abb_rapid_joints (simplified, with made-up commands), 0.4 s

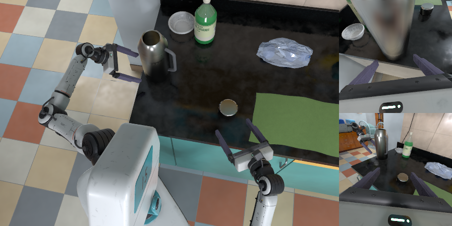R joints 35 15 -31 107 -109 67 -27, 477 85 202, 20 90 -39, 97 -23 -2, 112. L joints 137 128 -124 86 -77 73 -65, 341 600 68, 64 -31 -71, -44 -90 0, 128. Torso joints 349. Camera 128 -137 1279, 16 35 -92, 83 -55 -6
T_ROB_R: MoveAbsJ [35.1,15.4,-31.4,107.4,-109.4,67.2,-27.2], v10, fine, tool0;
T_ROB_R: g_MoveTo 112.0;
T_ROB_L: MoveAbsJ [137.4,127.8,-123.7,86.4,-77.4,72.8,-64.5], v10, fine, tool0;
T_ROB_L: g_MoveTo 128.0;
Set_torso [349.3];

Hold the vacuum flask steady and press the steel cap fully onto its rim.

T_ROB_R: MoveAbsJ [37.6,6.7,-38.2,91.6,-120.0,61.3,-29.7], v300, fine, tool0;
T_ROB_L: MoveAbsJ [137.5,127.6,-123.8,86.0,-77.1,73.0,-65.1], v10, fine, tool0;
